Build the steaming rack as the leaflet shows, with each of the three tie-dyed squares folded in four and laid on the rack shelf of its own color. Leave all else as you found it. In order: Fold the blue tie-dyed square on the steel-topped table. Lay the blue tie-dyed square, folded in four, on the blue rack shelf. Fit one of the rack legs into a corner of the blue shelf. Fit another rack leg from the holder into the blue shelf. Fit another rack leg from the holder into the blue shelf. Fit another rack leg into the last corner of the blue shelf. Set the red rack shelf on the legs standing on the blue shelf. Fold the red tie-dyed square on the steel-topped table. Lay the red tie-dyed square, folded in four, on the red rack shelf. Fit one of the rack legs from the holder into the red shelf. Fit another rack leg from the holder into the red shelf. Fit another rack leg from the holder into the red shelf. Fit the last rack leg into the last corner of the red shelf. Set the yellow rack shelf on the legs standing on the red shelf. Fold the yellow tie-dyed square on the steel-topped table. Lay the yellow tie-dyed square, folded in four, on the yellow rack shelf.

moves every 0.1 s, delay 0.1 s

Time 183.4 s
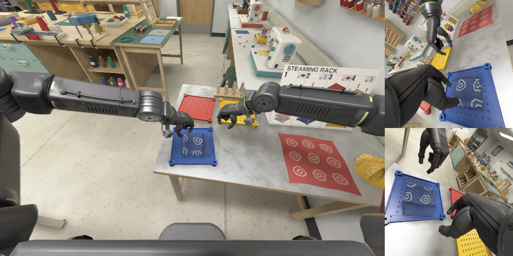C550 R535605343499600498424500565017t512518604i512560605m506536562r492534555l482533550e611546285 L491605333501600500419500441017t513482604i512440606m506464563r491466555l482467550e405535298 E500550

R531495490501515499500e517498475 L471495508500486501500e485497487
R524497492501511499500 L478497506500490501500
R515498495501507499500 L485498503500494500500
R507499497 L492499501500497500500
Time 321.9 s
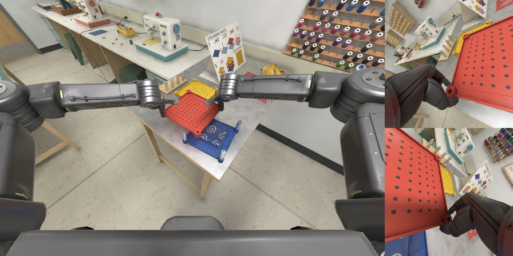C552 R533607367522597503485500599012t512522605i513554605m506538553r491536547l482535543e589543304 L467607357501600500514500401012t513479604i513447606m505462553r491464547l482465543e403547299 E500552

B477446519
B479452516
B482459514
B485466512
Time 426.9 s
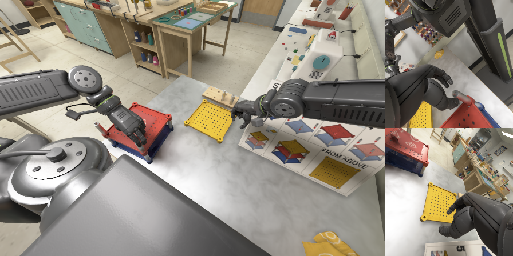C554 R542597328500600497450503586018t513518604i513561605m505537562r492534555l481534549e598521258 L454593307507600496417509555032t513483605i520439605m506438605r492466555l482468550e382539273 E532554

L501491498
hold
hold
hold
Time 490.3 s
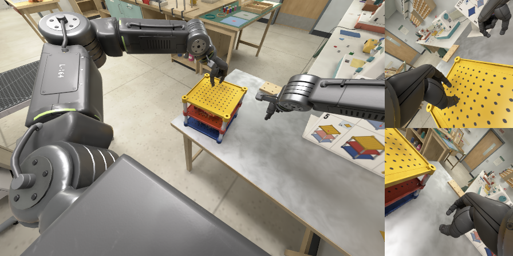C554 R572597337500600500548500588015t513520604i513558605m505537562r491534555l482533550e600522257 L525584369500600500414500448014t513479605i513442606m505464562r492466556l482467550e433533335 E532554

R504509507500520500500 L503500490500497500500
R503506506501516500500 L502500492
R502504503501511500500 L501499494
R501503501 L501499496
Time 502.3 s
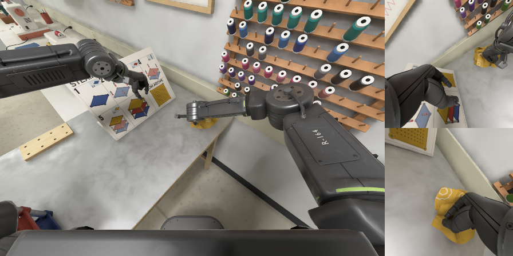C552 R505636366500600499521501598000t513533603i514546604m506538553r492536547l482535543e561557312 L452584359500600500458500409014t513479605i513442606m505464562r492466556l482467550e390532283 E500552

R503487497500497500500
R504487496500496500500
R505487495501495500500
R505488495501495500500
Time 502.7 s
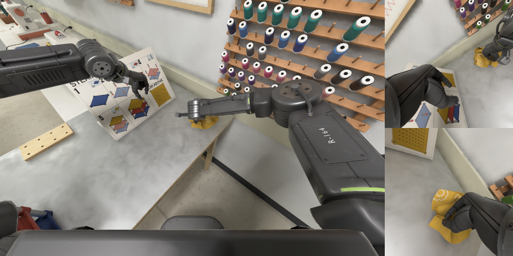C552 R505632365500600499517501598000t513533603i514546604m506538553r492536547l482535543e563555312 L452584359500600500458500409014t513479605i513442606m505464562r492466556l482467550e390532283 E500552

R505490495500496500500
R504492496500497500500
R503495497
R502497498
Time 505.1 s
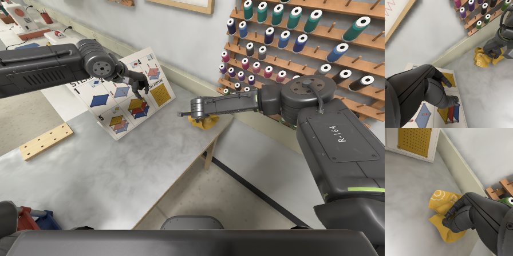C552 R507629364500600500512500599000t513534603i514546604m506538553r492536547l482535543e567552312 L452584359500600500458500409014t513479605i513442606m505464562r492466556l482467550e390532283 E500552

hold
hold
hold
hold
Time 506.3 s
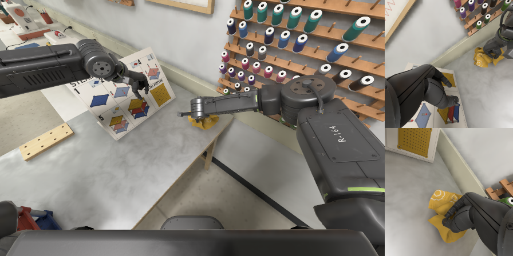C552 R507629364500600500512500599000t513534603i514546604m506538553r492536547l482535543e567552312 L452584359500600500458500409014t513479605i513442606m505464562r492466556l482467550e390532283 E500552

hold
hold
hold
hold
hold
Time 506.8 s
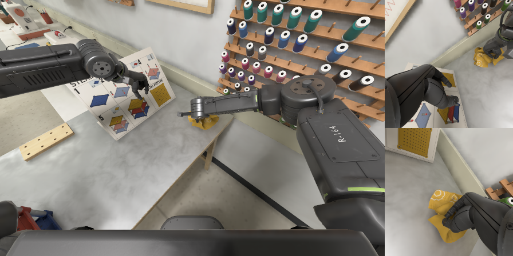C552 R507629364500600500512500599000t513534603i514546604m506538553r492536547l482535543e567552312 L452584359500600500458500409014t513479605i513442606m505464562r492466556l482467550e390532283 E500552

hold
Rt500506498
hold
hold
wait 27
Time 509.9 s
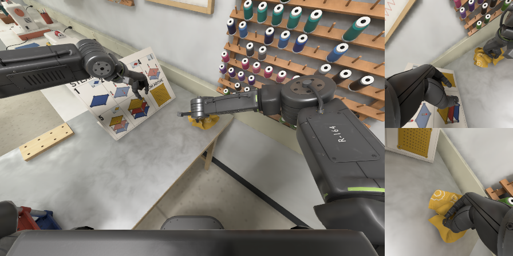C552 R507629364500600500512500599000t512534603i514545604m506538553r492536547l482535543e567553312 L452584359500600500458500409014t513479605i513442606m505464562r492466556l482467550e390532283 E500552

hold
hold
hold
hold
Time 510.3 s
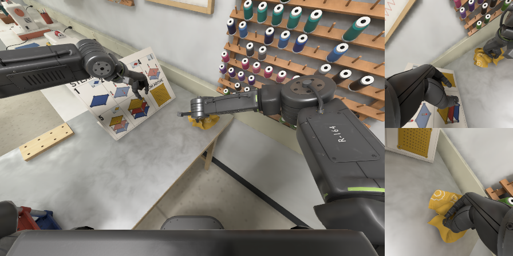C552 R507629364500600500512500599000t512534603i514545604m506538553r492536547l482535543e567552312 L452584359500600500458500409014t513479605i513442606m505464562r492466556l482467550e390532283 E500552

hold
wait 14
R503498497500498500500 L502500499
R505496495500496500500 L504501500
R509493492500493501500 L508503501500501500500
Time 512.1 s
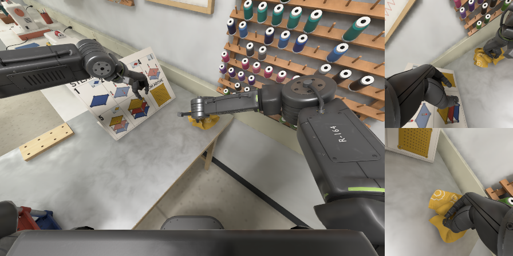C552 R507629364500600500511500599000t512534603i514545604m506538553r492536547l482535543e567552312 L452584359500600500458500409014t513479605i513442606m505464562r492466556l482467550e390532283 E500552

R511491489500491501500e519490496 L511504502
R514490486500489500500e522486494 L513506503
R515490485500488500500 L514507504500501500500
R515491485500487500500 L515508504
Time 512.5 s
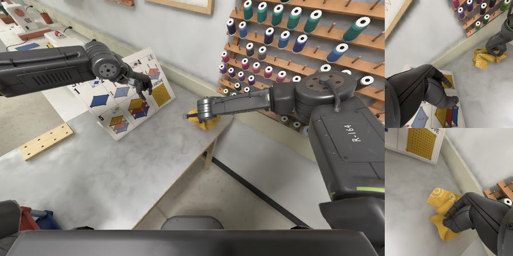C552 R511626360500600500501500600000t512534603i514545604m506538553r492536547l482535543e573549310 L455586360500600500458500409014t513479605i513442606m505464562r492466556l482467550e391532286 E500552

R514492487500487500500 L515508505501502500500
R512494487500489500500 L516509505
R511496488499491500500 L515509505
R510497489499492500500 L516509505500501500500
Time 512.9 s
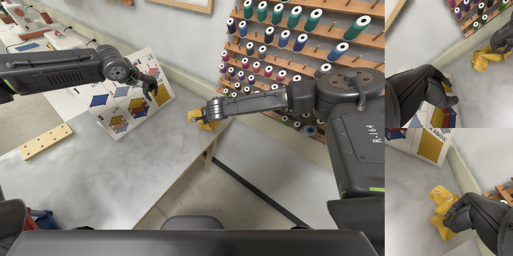C552 R515623356500600501486499599000t512534603i514545604m506538553r492536547l482535543e581546307 L460589362500600500456500410014t513479605i513442606m505464562r492466556l482467550e395533289 E500552

R510497489500493500500 L516509505
R510497489500493500500 L516509505500502500500
R510498489500494500500 L516510505
R509498489500493500500 L516511506e515502513
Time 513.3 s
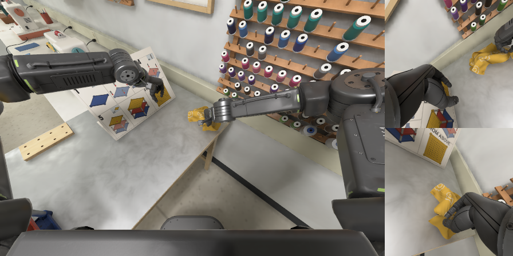C552 R518623352500600500478500597000t512534603i514545604m506538553r492536547l482535543e587545305 L465592364500600500455500411014t513479605i513442606m505464562r492466556l482467550e399534293 E500552

R509499490500494500500 L516511506501501500500
R509498491500493500500 L516511506501501500500
R508499491499493500500 L516511506500502500500
R507498491499493500500 L517511506
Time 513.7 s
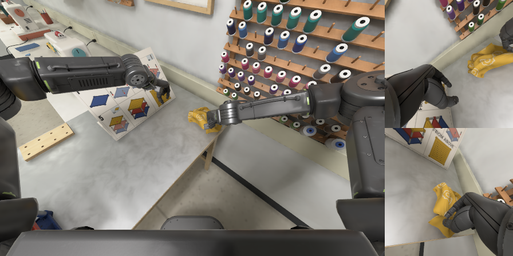C552 R521623349500600500470500595000t512534603i514545604m506538553r492536547l482535543e591544302 L470597367500600500453500412014t513479605i513442606m505464562r492466556l482467550e403535297 E500552

R507499491500494500500 L517512506
R507499492500494500500 L517512506501501500500
R507499492500494500500 L517512507501501500500
R506499493500493500500 L517513507
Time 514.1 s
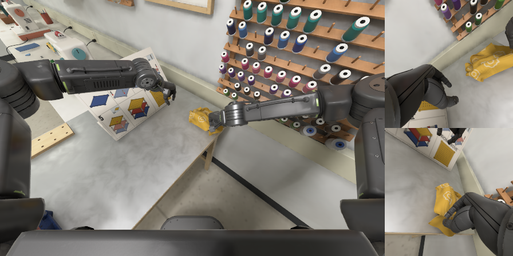C552 R524623347500600500463500593000t512534603i514545604m506538553r492536547l482535543e595544300 L476601369500600500452500412014t513479605i513442606m505464562r492466556l482467550e408538301 E500552

R504499493500493500500 L518513507500502500500
R503499494500494500500 L516512506
R502499495500495500500e502495498 L515511506
R502499496500496500500 L512508504
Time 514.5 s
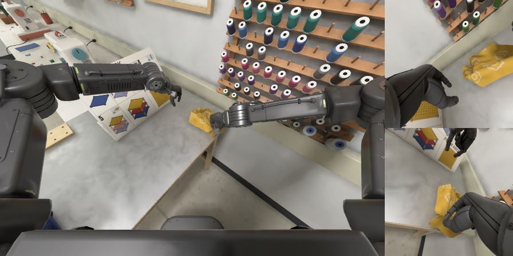C552 R525622345500600500456500590000t512534603i514545604m506538553r492536547l482535543e597543298 L482606372500600499450499413014t513479605i513442606m505464562r492466556l482467550e414541305 E500552

R501499497500497500500 L508506503
hold
L501501500501501500500
Le503497501
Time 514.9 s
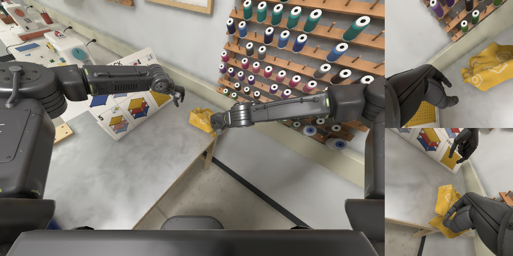C552 R525622344500600500453500588000t512534603i514545604m506538553r492536547l482535543e598541298 L485608373500600499450499413014t513479605i513442606m505464562r492466556l482467550e417542307 E500552

hold
hold
hold
hold
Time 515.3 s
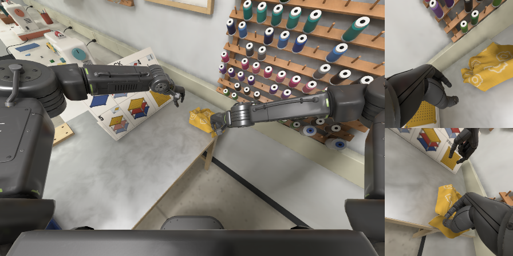C552 R525622344500600500453500588000t512534603i514545604m506538553r492536547l482535543e598542298 L485608373500600500450500414014t513479605i513442606m505464562r492466556l482467550e418542307 E500552

hold
hold
R499499499 L499500499
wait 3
L503501498500499500500
L506503498500498500500
R500500499 L512508498500497500500
L517511499500497500500
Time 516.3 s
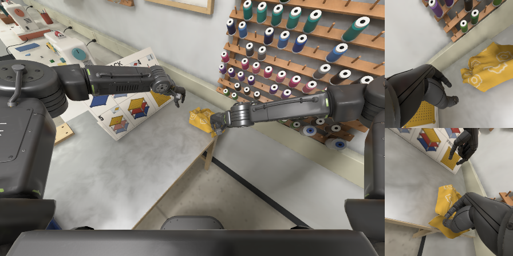C552 R525622344500600500453500588000t512534603i514545604m506538553r492536547l482535543e598541298 L486609373500600500451500413014t513479605i513442606m505464562r492466556l482467550e418542307 E500552

L520514499500496500500
L521516499500496500500
L519518498501496499500
L517519498501495499500
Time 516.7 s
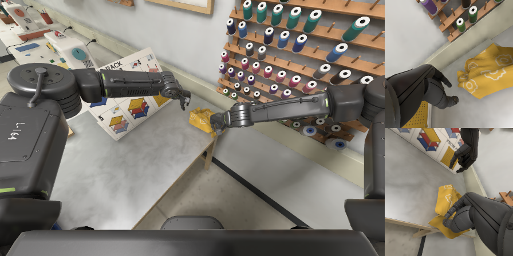C552 R525622344500600500453500588000t512534603i514545604m506538553r492536547l482535543e597542298 L492614373500600499455499411014t513479605i513442606m505464562r492466556l482467550e424544309 E500552

L515520498501495499500
L512520499500496500500
L509521500500496500500
L507522500
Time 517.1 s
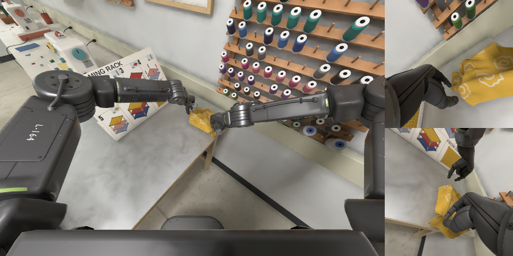C552 R525622344500600500453500588000t512534603i514545604m506538553r492536547l482535543e597542298 L497621373500600500459500409014t513479605i513442606m505464562r492466556l482467550e429549311 E500552

L505524500e513513502
L505524499e513514502
L503523499
L502521499
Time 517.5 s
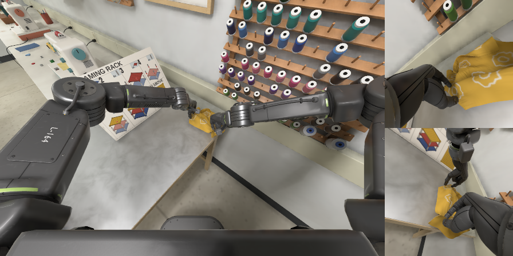C552 R525622344500600500453500588000t512534603i514545604m506538553r492536547l482535543e597542298 L499629374500600500461500408014t513479605i513442606m505464562r492466556l482467550e434554312 E500552

L501517499
L500512499
hold
hold
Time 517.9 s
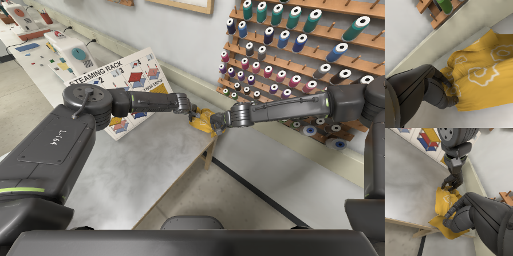C552 R525622344500600500453500588000t512534603i514545604m506538553r492536547l482535543e597541298 L500635374500600500461500408014t513479605i513442606m505464562r492466556l482467550e436558312 E500552

L500500499
hold
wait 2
L499500499
L499502498
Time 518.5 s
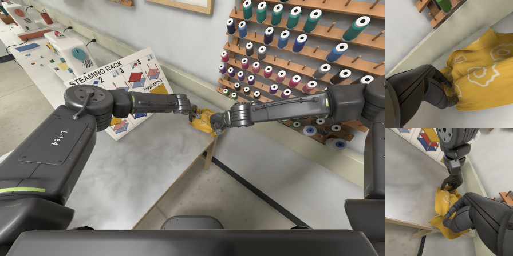C552 R525622344500600500453500588000t512534603i514545604m506538553r492536547l482535543e597542298 L500636374500600500461500408014t513479605i513442606m505464562r492466556l482467550e436559312 E500552

L499503498
L499504499
L499504499
hold
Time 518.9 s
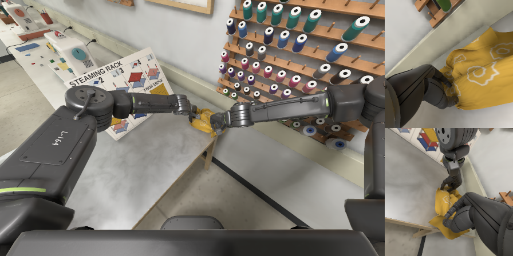C552 R525622344500600500453500588000t512534603i514545604m506538553r492536547l482535543e597542298 L500636374500600500461500408014t513479605i513442606m505464562r492466556l482467550e436559312 E500552

L499504499
hold
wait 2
Lt500493500i500505500
hold
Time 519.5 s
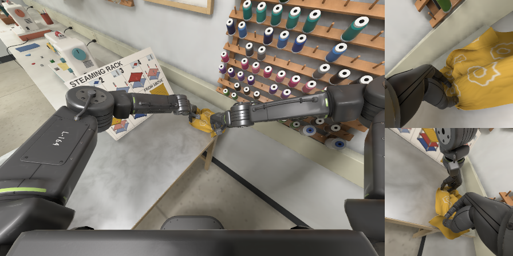C552 R525622344500600500453500588000t512534603i514545604m506538553r492536547l482535543e597542298 L500636374501600500461500408013t513479605i513443606m505464562r492466556l482467550e436560312 E500552

Li500506500
L499505498t500493500i501506500
Lt500494500i501507500
L499504498t500493499i501507499
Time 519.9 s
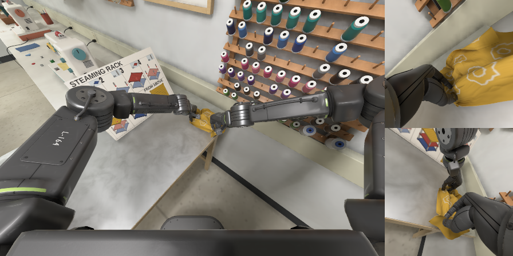C552 R525622344500600500453500588000t512534603i514545604m506538553r492536547l482535543e597542298 L500636374501600500461501408006t513474605i513447606m505464562r492466556l482467550e436559312 E500552

Lt500492499i501508499
Li501508499
Lt499493499i500502499
Li500501499
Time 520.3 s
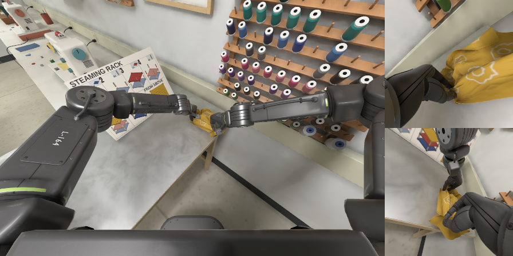C552 R525622344500600500453500588000t512534603i514546604m506538553r492536547l482535543e597542298 L500636374501600500461501408000t513469605i513452606m505464562r492466556l482467550e436559312 E500552

Lt499492497i501509497
Lt500488496i502514496m500500498r500500498l500500498
Lt501485494i503518494m500500497l501500498
Lr500500497
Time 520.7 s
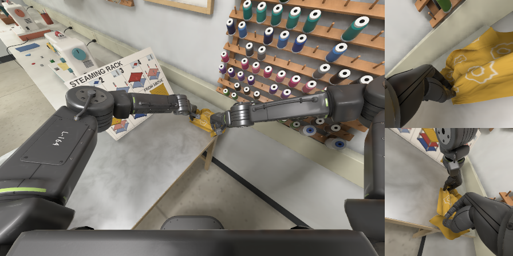C552 R525622344500600500453500588000t512534603i514546604m506538553r492536547l482535543e597542298 L500636374501600500461501408000t513466605i513454606m505464561r492466555l482467549e436559312 E500552

L499505498m500500497l501500498
Lm500500497r500500498
L499504498r500500498l500500498
Lm500500497r500500498l500500498
Lr500500498
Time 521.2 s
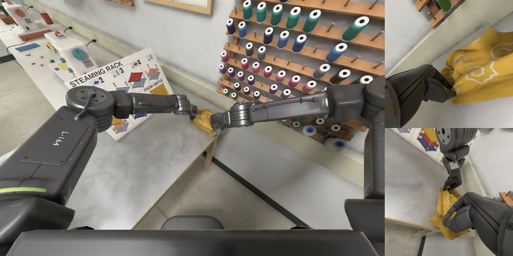C552 R525622344500600500453500588000t512534603i514546604m506538553r492536547l482535543e597542298 L500636374501600500461501408000t514466605i514454606m505463557r492466551l483467546e436560312 E500552

Lm500500498r500500498l500500498
L499505498m500500498r500500498
Lr500499498l500499498
L499504498m500499498
hold
Lr499499499l500499499
L499505498
hold
Lr500499499l500499500
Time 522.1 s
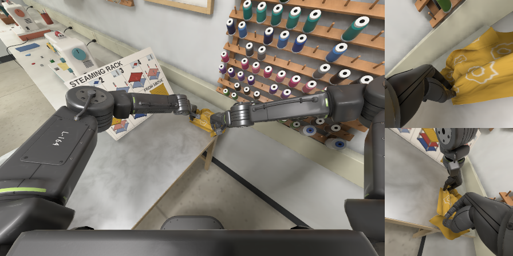C552 R525622344500600500453500588000t512534603i514546604m506538553r492536547l482535543e597542298 L500636374501600500461501408000t514467605i514454606m505462553r491465547l482465543e436560312 E500552

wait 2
L499500498i503514494r500499500
Lt500487495
L499497497i501513495
L500493497t499488496
L499488497500500501500
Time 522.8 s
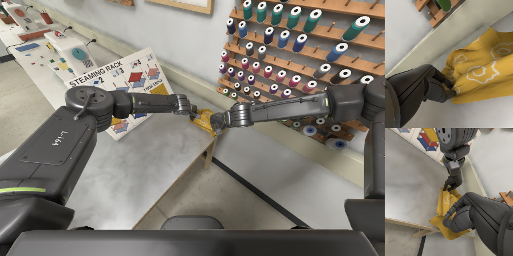C552 R525622344500600500453500588000t512534603i514546604m506538553r492536547l482535543e597541298 L500636374500600500461500408000t514466605i516454606m505462553r492464547l482465543e436559312 E500552

L499485497
L499483497
L499484497
L499484497500501500500
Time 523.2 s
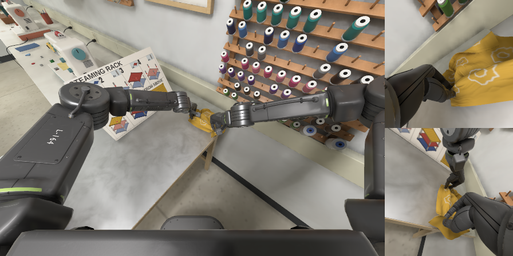C552 R525622344500600500453500588000t512534603i514545604m506538553r492536547l482535543e597541298 L500632373500600500461500408000t513466605i513454606m505462553r492464547l482465543e434556312 E500552

L498484497
L498484496
L497484497
L498485497e498488500
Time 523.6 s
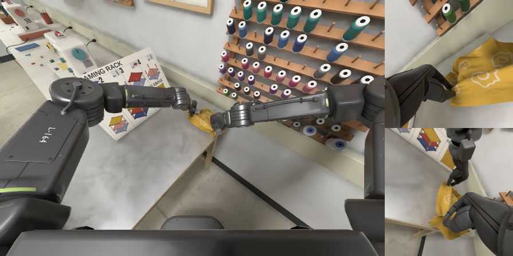C552 R525622344500600500453500588000t512534603i514545604m506538553r492536547l482535543e597541298 L499627372500600500460500408000t513466605i514454606m505462553r492464547l482465543e432553311 E500552

L498487496500501500500e498490500
L498489497
L498492497
hold
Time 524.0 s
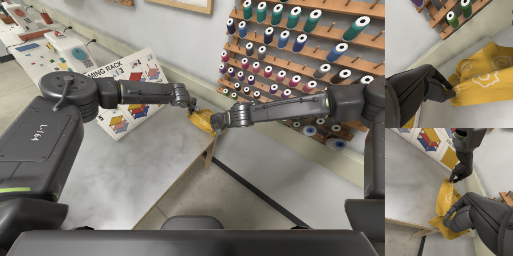C552 R525622344500600500453500588000t512534603i514545604m506538553r492536547l482535543e597541298 L499622372500600500460500408000t512466605i514454606m505462553r492464547l482465543e431550311 E500552

hold
hold
L500499499
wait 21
R499499499
R499497499 L498497499
R498494499500499500500 L497494499
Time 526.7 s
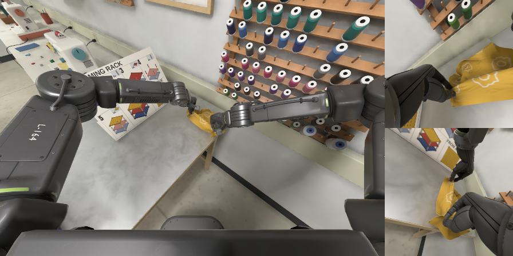C552 R525622344500600500453500588000t512534603i514545604m506538553r492536547l482535543e597542298 L499621372499600500460500409000t512466605i514454606m505462553r492464547l482465543e430549311 E500552

R496489499500498500500 L495490498500499500500
R495485499500497500500 L494486498
R494481500500497500500 L492483498500499499500
R493480500500497500500 L491482498500499499500
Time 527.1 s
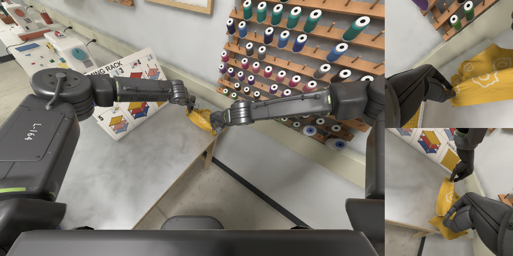C552 R524619344500600500451500587000t512534603i514545604m506538553r492536547l482535543e597539298 L498618371500600500460500408000t512466605i514454606m505462553r492464547l482465543e429548311 E500552

R493479501500497500500 L490481498500498500500
R492479501500497500500 L490481498
R493480501500497500500 L489481497499498500500
R493480501500496500500 L489481497499497500500
